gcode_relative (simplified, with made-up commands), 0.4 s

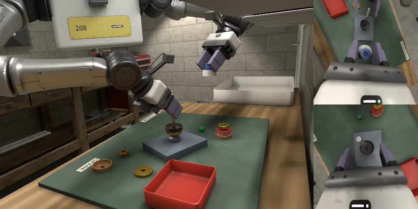R 367 106 139, -23 67 -71, 95 32 0, 67. L 339 262 242, 10 -70 -71, -99 -15 0, 39. Base. Camera 920 -123 306, -91 33 -25, 36 93 -8

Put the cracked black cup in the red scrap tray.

T1 G91 G1 X-7.2 Y21.5 Z-35.7 A0.0 B0.0 C0.0 S56.2
T2 G91 G1 X0.0 Y0.0 Z0.0 A0.0 B0.0 C0.0 S34.1
